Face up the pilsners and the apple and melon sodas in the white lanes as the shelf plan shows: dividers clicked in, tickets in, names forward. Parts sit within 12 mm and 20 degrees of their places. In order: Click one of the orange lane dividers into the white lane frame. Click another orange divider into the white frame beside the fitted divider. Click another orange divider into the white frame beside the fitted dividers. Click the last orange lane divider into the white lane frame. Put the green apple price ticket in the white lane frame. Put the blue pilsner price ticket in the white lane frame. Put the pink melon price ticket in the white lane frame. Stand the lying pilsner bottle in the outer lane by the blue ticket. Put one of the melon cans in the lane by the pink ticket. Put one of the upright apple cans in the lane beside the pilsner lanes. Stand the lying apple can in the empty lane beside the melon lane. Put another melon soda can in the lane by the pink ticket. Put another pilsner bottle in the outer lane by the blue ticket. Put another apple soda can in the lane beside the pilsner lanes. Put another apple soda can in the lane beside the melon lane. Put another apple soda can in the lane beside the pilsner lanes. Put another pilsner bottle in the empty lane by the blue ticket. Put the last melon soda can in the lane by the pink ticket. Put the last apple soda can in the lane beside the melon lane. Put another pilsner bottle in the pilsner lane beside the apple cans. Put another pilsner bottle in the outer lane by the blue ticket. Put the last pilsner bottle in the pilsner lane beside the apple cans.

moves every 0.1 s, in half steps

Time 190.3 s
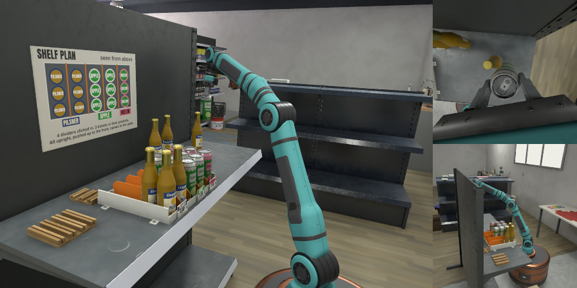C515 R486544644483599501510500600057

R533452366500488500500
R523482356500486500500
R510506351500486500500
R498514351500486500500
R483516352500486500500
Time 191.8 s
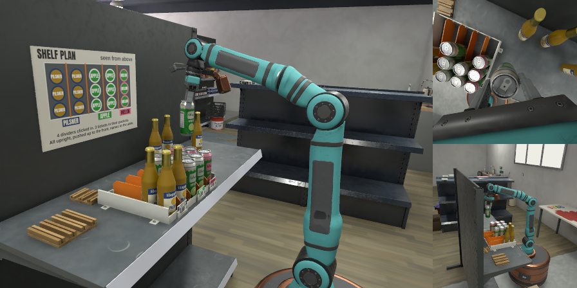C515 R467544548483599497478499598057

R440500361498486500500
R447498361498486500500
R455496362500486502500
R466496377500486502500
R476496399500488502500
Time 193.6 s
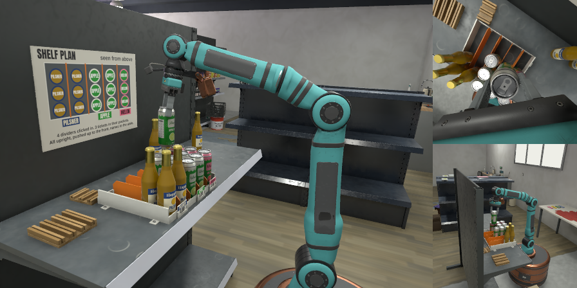C515 R454545510484599494465500594057

R502542498
R504572499
R506590499
R509606498
R509614498
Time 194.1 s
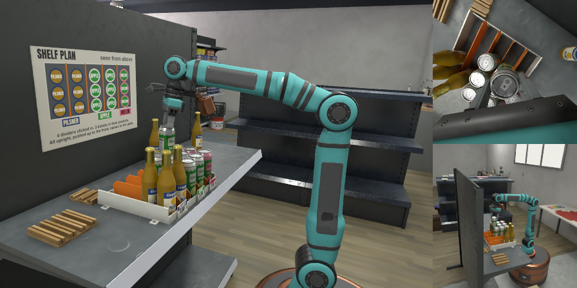C515 R455565510483598494465500594057

R509606498
R506592499
R504572499
R502554498
R504530499
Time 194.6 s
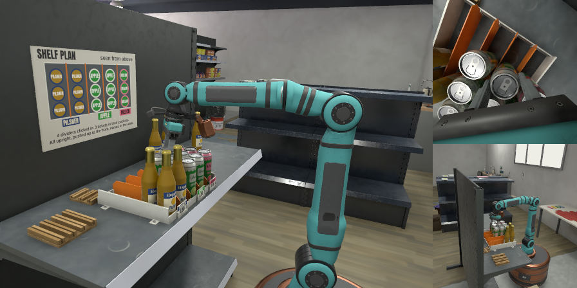C515 R455584509484598494465500594057

R504514501
R504504501
hold
hold
R502496500
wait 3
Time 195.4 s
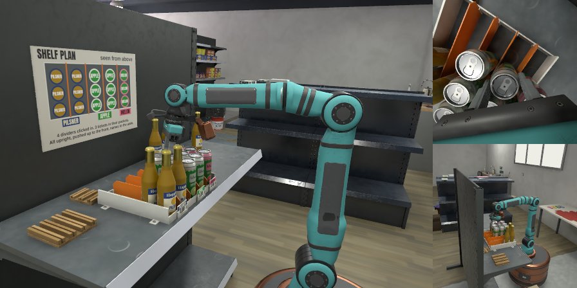C515 R455586510484599494465500594057

R502498500500500500510
R502498500500500500507
hold
hold
R502486498
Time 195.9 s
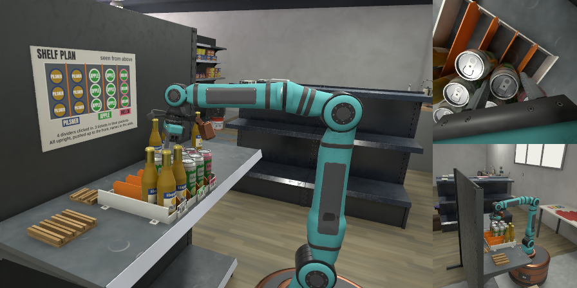C515 R455586510484599494465500594064

R502456498
R504426511
R508406538500498498500
R513410574500494498500
R518430610501490496500
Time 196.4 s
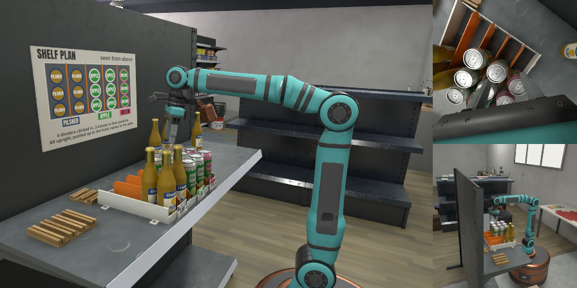C515 R457569518485599494463500593064

R524454633501488496497
R525472646503488495500
R527480650503488495500
R527484650505488495500
R526486652505488495497
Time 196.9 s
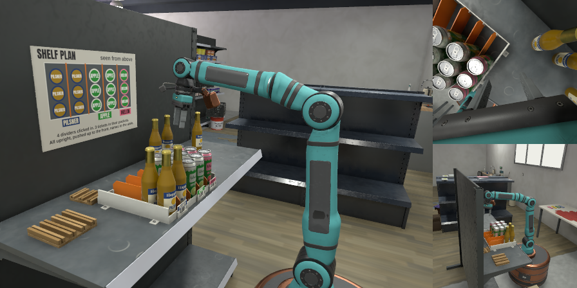C515 R462563551489599494453501588058

R526488652505488495500
R526488652506488493500
R527488650506488493500
R527488650505488495496
R527488650505488495500
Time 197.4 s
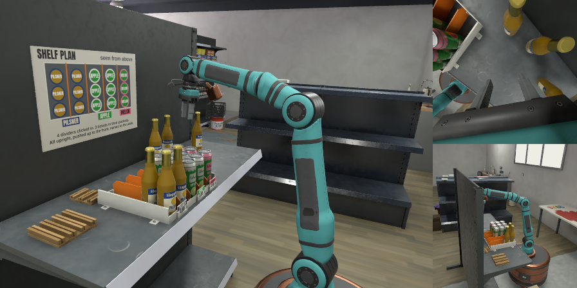C515 R467560585494600495445501583054

R527488650505488495500
R527486650505488495500
R525486650505488495496
R525484648505488495500
R524484642505490495500
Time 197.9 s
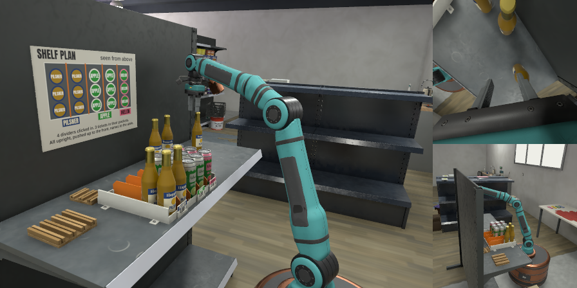C515 R472557619498600498437501577050

R523484625505490495500
R519486598505492497500
R511490555
hold
hold
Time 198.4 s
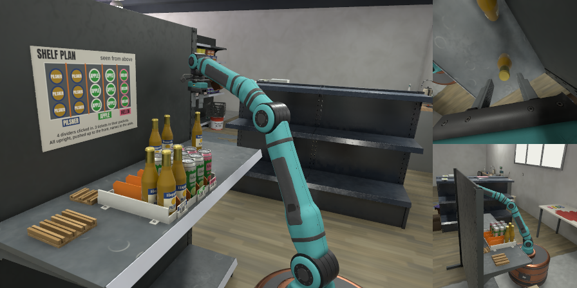C515 R474555636500600500433500575050

hold
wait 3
R501496496
R499496494
hold
hold
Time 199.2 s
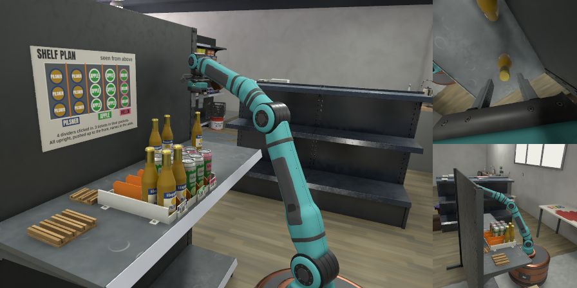C515 R474555635500600500433500575050

hold
R504522499500506500500
R508546502500512500500
R508572502500516500500
R508580502500514500500
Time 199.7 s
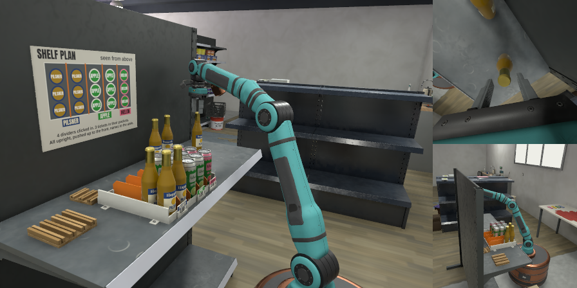C515 R475565636500600500439500579050

R504574499
R505556497500504500492
R503532496
hold
hold
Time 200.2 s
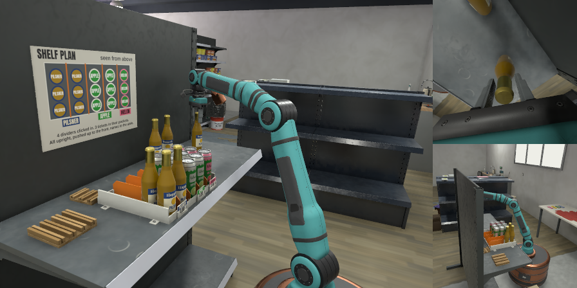C515 R475575636500600499441501581042

R500496498502500500478
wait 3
R501496496500500500490
hold
R501492496
R502474492
R500450482
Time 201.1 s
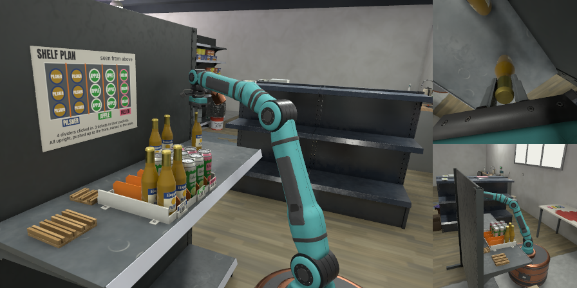C515 R475574636500600500441500581028

R496426450
R491416414500498500500
R487420383
R484430370
R483442362500498500500
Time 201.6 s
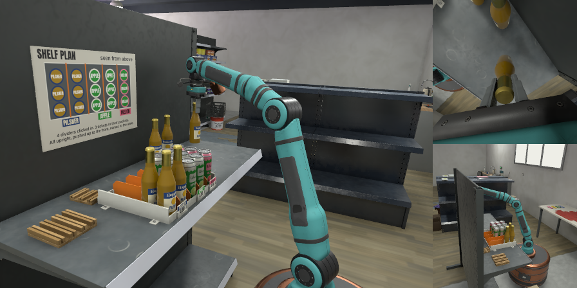C515 R473559617500600500441500580028

R484446360
R484448358500498500500
R484448358500498502500
R482450358
R482450358500496500500
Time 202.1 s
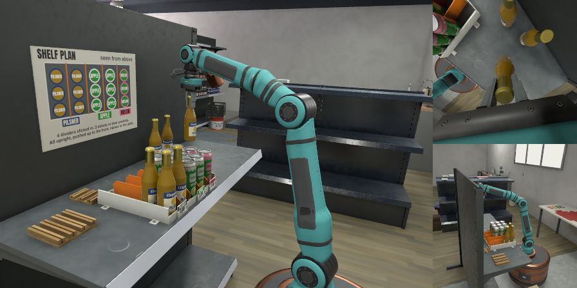C515 R469548585500600500440500580028

R482450360
R484448360
R484448360500498502500
R484448358
R482454356
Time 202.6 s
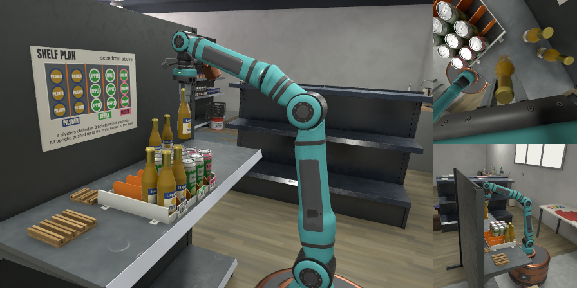C515 R466537554500600500438500579028

R482460356500498500500
R481474353
R481484353500496500500
R481496351
R483502352
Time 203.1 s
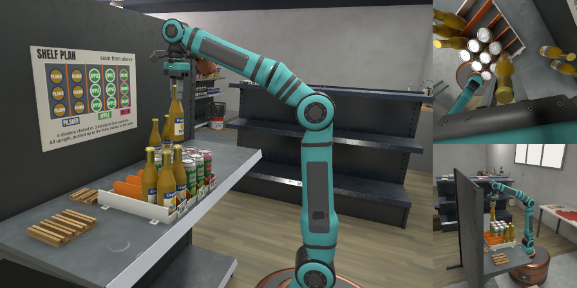C515 R461532521500600501437500578028

R483506352498498502500
R483504354
R483502354498498500500
R484502358500498500500
R487502375500496502500
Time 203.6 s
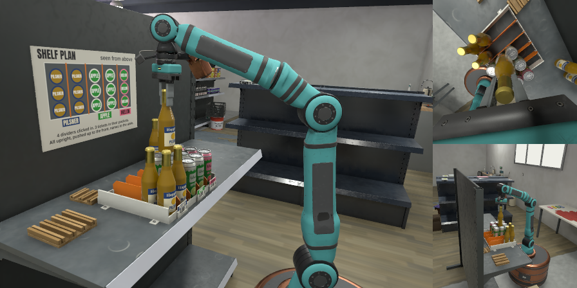C515 R457534487500600501436500577028

R492498400
R498496440
R499496473
hold
hold
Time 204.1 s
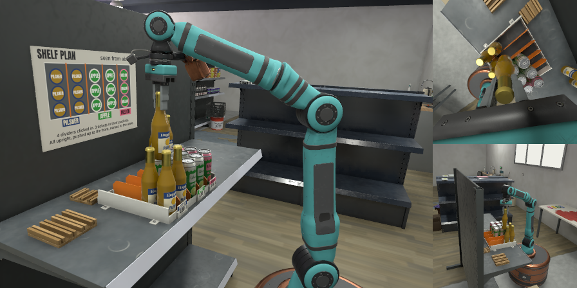C515 R456534474499600500435499576028

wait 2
R505496503
R505496505
hold
R504494503
hold
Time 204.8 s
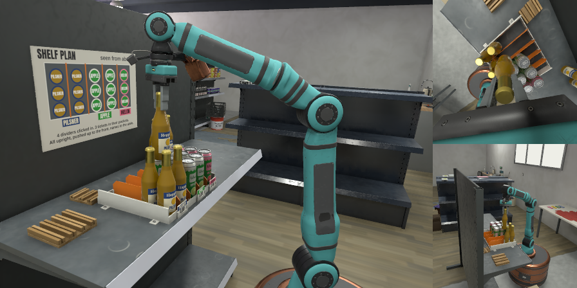C515 R456535474499600500435499576028

hold
R502516500
R500540502500500498500
R502570500
R506588501
R508606500
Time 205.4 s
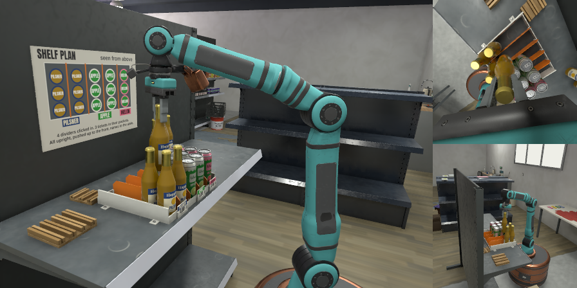C515 R456546474500600500435500576028

R511612498
R509606498
R506594499
R506570501
R506550501
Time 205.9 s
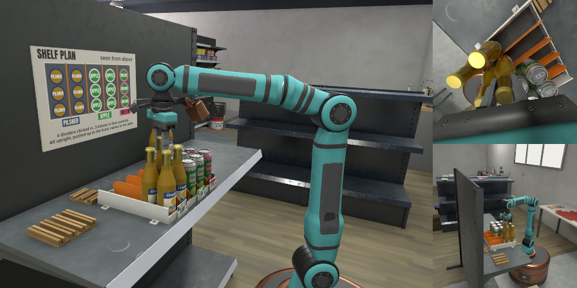C515 R457570474500600500435500576028

R504528501
R502514500
R502504502
hold
hold
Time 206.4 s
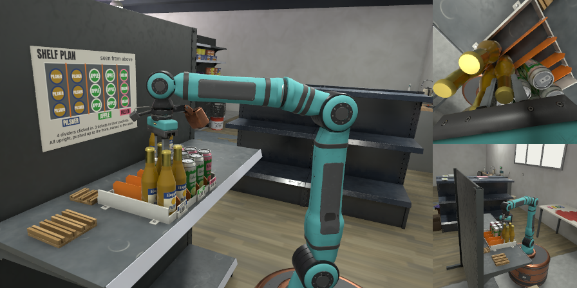C515 R457575474500600500435500576028

hold
R502500500500500500510
R504494501500500500508
R504468501
R504434503
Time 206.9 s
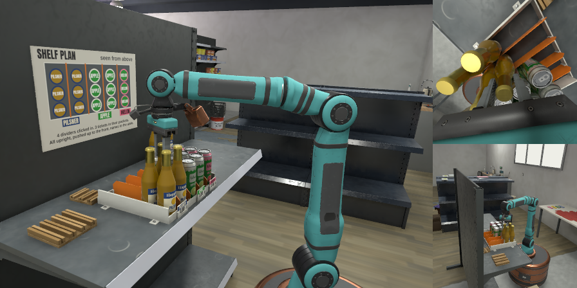C515 R457572474500600500435500576036

R500400510
R495386525500498500500
R485404564500494500500
R475438603500490500503
R469472632500486500500
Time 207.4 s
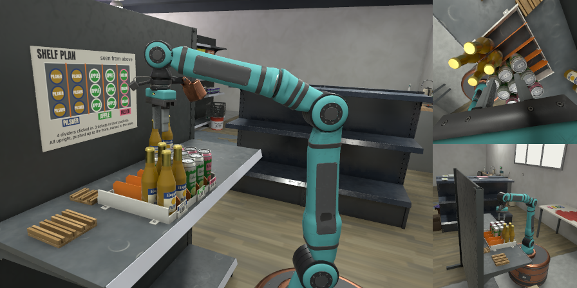C515 R454553486500600500432500573039

R467490642500486500500
R467500644500486500500
R467504644502486500504
R467508644502486500500
R467508644502486502500
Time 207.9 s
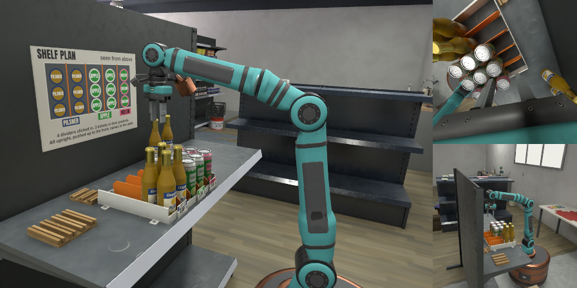C515 R445553518501600499424501565043

R464508646502486502500
R466508646502486500504
R467506644502486500500
R467506644502486500503
R465504642502484500500
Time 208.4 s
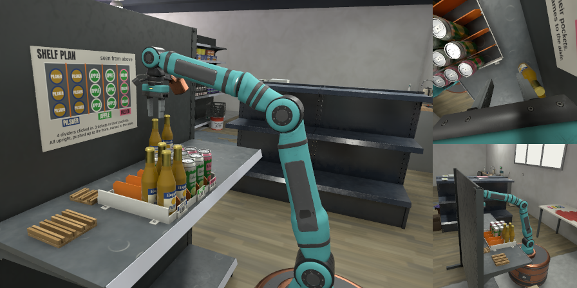C515 R437555551500600499417501555050

R465504640502486500500
R470502627502488500500
R476500605502490500500
R487498565
R494498527
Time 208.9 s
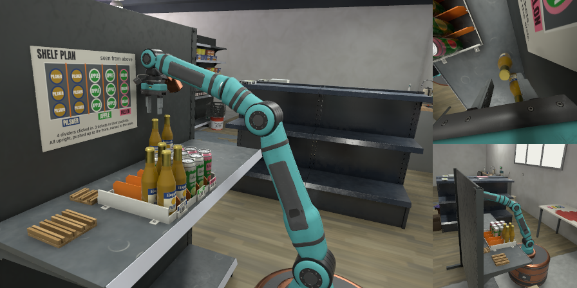C515 R430555575501600500412501548050

R501498504
hold
hold
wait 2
R501496496
hold
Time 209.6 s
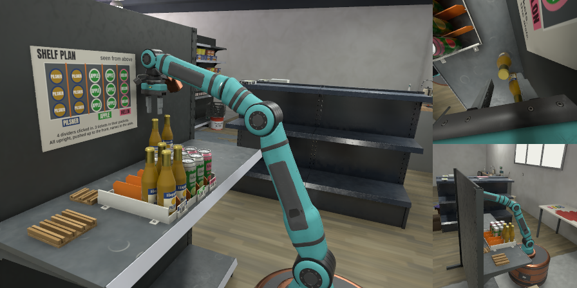C515 R430555575500600500413500548050

hold
hold
R503522496
R505548497500502502500
R507572497
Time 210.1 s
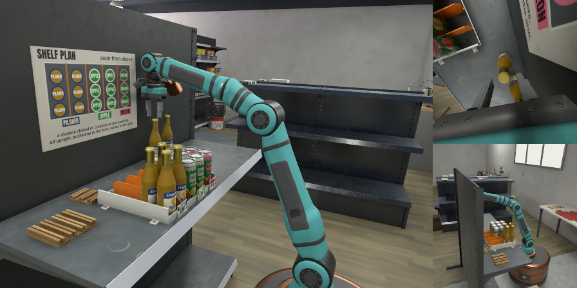C515 R430561574500600500413500549050

R506580499500504500500
R504574499
R502558498500502500492
R502530498
R502512498
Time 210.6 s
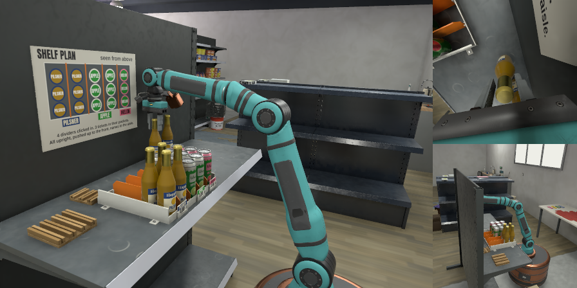C515 R431575574500600500414500550042

hold
R502498498500500500478
hold
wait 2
R500496498500500500490
hold
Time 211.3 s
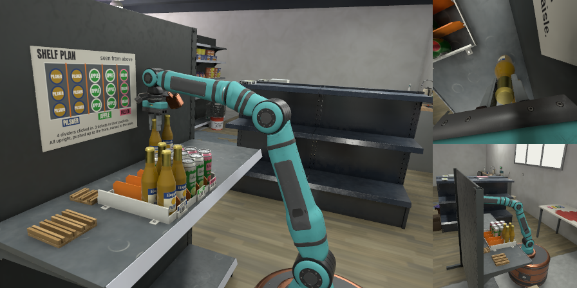C515 R431575574500600500414500550028

R500492498
R501474494500498500500
R503448484
R503424454502492500500
R504414421502486500500
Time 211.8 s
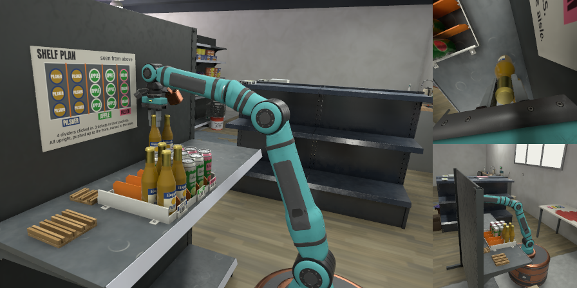C515 R431568572500600500413501549028

R502412390500482502500
R499422373500480502500
R497436365500478502500
R496450358500476500500
R495462354500474500500
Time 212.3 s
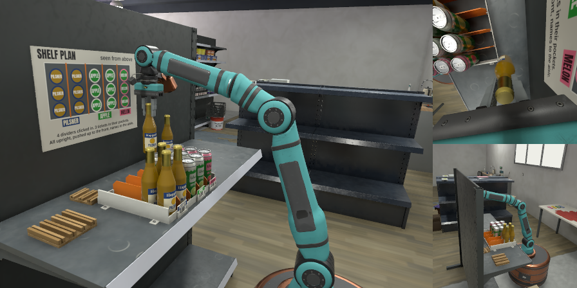C515 R431553544500600500406500534028

R495470352500474500500
R495474352500474500500
R497476353498474500500
R499474353498474500500
R505472354498476502500
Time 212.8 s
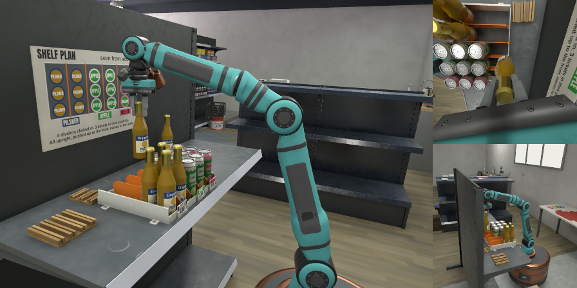C515 R430547511501600500401501514028

R510470353500476502500
R513470354500476502500
R519470357500474500500
R524470364498476500500
R526470381498478500500
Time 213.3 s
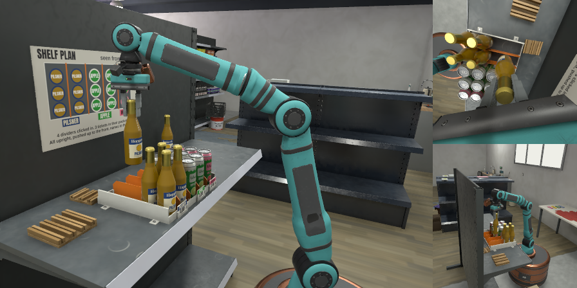C515 R433542478500600500400500494028

R525474405498484502500
R518482442500490502500
hold
hold
hold
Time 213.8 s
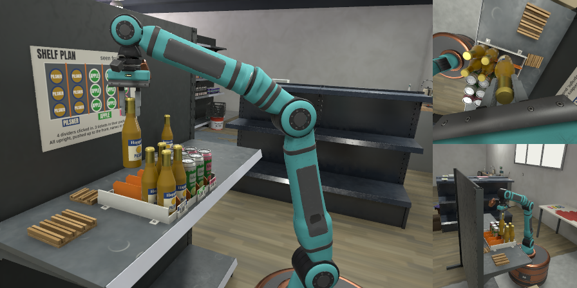C515 R436539465500600500401500487028

hold
hold
hold
R504494503
R505492503
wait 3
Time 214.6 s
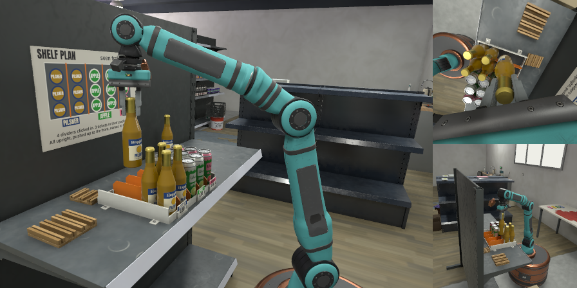C515 R436539465500600500401500487028

hold
R504514503
R504536503
R504564501500500498500
R506580499
R508594500
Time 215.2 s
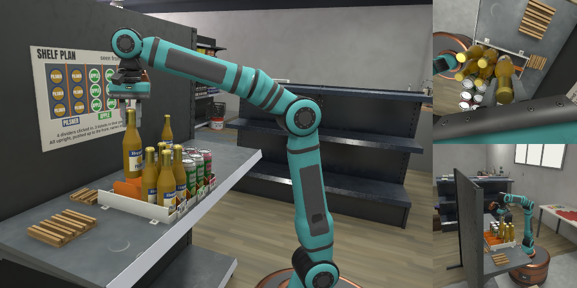C515 R436550465500600500401500487028

R510598500
R510594500
R508582500
R504562501
R504544501
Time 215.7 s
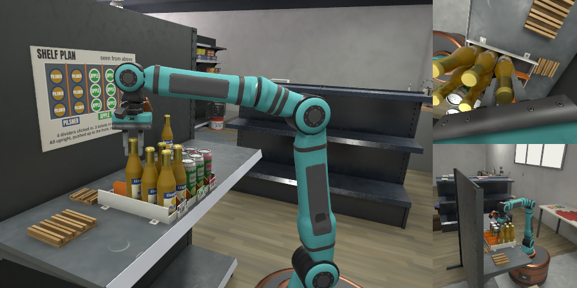C515 R437571465500600500401500487028

R504524501
R504512501
hold
hold
R502500500500500500510
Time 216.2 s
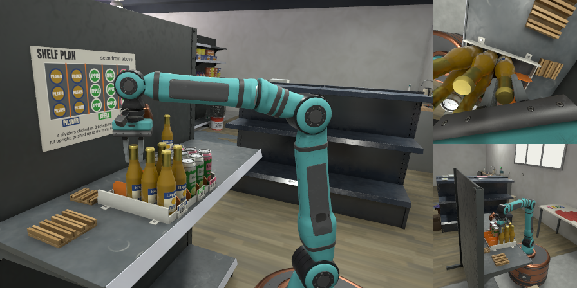C515 R437575465501600500401501487028

R502494500500500500507
R504466501
R503430505
R505396515498506502500
R504384531496514501500
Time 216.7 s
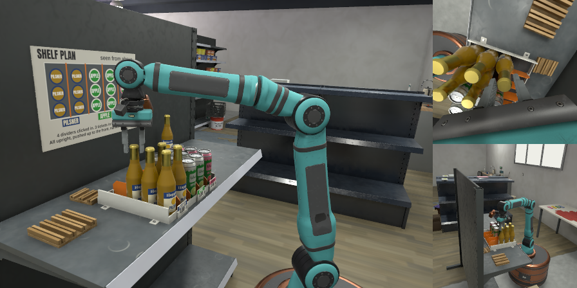C515 R437565465500600500401500488035

R504406572494534501500
R504440613490550500503
R506472642488564500500
R506488650487568502503
R506498650489568504500
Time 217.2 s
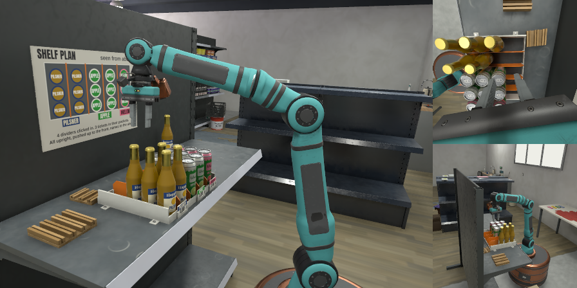C515 R437552489498600492403500526039

R504502652491568504500
R504502652491568506500
R504504652491568506504
R504504652492568509500
R503504654494568509500
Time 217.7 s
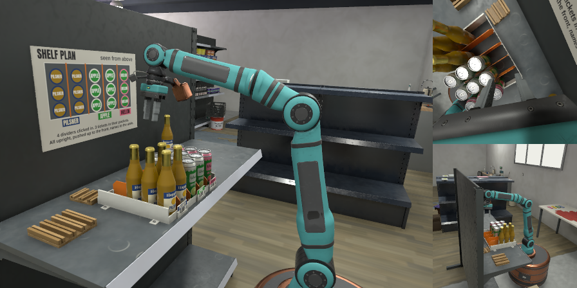C515 R438553524488598487431501572043

R501504653494568511500
R501504655496568511503
R501504655498568512500
R501502655500568512500
R503502656500568512500
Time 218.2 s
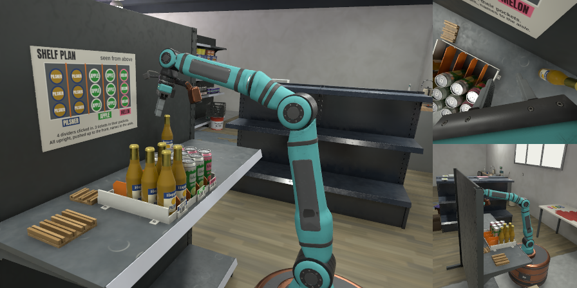C515 R437554559473596493478501597046

R503502656502568513504
R503500656502570513500
R503500654503568513500
R502500639504562511500
R503496617506550509500
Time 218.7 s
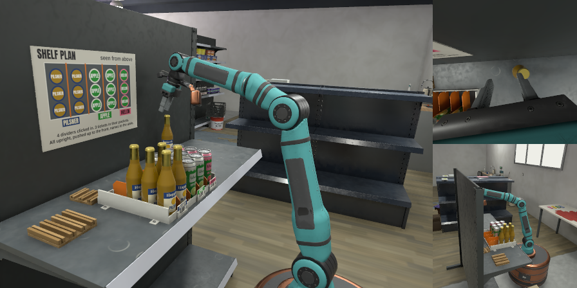C515 R438554594465593510530501595050

R502496572505532505500
hold
hold
R501498496
hold
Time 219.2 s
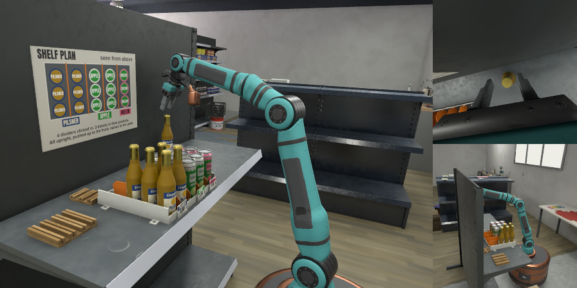C515 R438554604465592517543500590050

hold
hold
R501498496
R499498494
hold
R499496494
